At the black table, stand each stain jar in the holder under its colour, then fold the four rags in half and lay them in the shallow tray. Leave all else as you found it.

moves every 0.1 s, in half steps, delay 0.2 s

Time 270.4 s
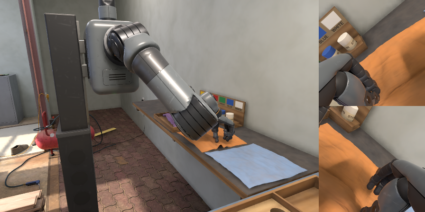C514 R573594467502600500593498536035t517520624i526572624m506572625r487540566e522537372 L559597512495600498407495463000t517463622i523453624m506457622r486457556e484507564

L500498500t500503500i500497500m500494501r500501500
Rt500496500i500505500m500505500 Lt500504501i500497501m500494502r500501501
R500496500t500490500i501510500m500510500 L498494499t499510502i501489502m500487503r500502504
R498494499t500489500i501511500m500511500 L496490498501500498500t500519502i502474503m500476503r500501505
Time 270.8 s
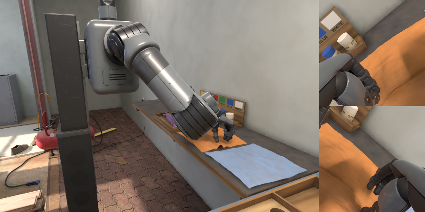C514 R574593467502600500593498536034t517521623i526572624m506572625r487540566e522537372 L559597512495600498407495463000t517463622i524451624m506453623r486457555e484506564

R496490498m500508500 L493486496502500496500t500522501i502474501m500475501r500503508e497490505
R496488500501498503500 L490482497501500494500i502479499m500482499r500502507e496488507
R496486500 L492480498i501489498m500487499r500500506
R496488500e507490495 L492484498502502496500m500492499r500500503
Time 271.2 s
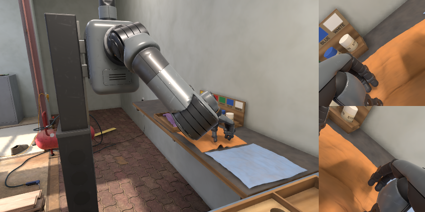C514 R573592467502600500593498536055t517511623i527583624m506583625r487540566e522537371 L558595511496600499407496463033t517480624i526429627m506431626r487459561e484505565

R496490498 L495488497
L496494498501500498500
hold
R500500500499500502500 L497500501
